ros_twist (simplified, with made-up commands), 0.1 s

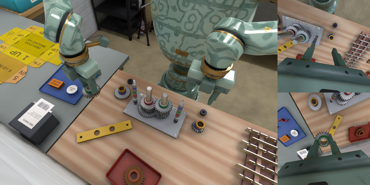R 525 -187 212, 1 1 -100, 15 99 1, 35. L 384 136 198, 0 0 -100, -7 100 0, 57. Base. Camera 726 119 625, -50 -30 -81, -49 87 -2

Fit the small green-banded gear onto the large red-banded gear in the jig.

right_twist: {linear: {x: -0.139, y: 0.182, z: 0.006}, angular: {x: 0.00, y: -0.05, z: 0.16}}
right_gripper: {position: 0.000}
left_twist: {linear: {x: -0.019, y: 0.123, z: -0.091}, angular: {x: 0.02, y: 0.10, z: 0.15}}
left_gripper: {position: 0.057}
cmd_vel: {linear: {x: 0.000, y: 0.000}, angular: {z: 0.00}}
